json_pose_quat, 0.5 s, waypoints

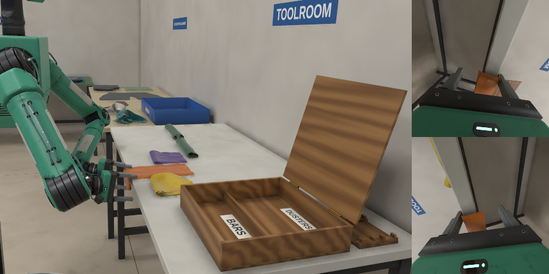R 438 -91 814, 96 19 -19, -19 -1 -98, 82. L 430 25 815, 97 -16 -19, 19 1 98, 82. Base. Camera 291 -1525 1378, 28 93 -24, 96 -28 4
{"right": {"position": [0.438, -0.091, 0.814], "rotation": [0.497, -0.588, 0.498, -0.399], "gripper": 0.082}, "left": {"position": [0.430, 0.025, 0.815], "rotation": [0.493, 0.577, 0.510, 0.404], "gripper": 0.082}, "base": [0.000, 0.000, 0.000]}

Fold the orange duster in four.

{"right": {"position": [0.433, -0.091, 0.826], "rotation": [0.508, -0.579, 0.485, -0.414], "gripper": 0.081}, "left": {"position": [0.427, 0.026, 0.827], "rotation": [0.503, 0.569, 0.499, 0.418], "gripper": 0.080}}
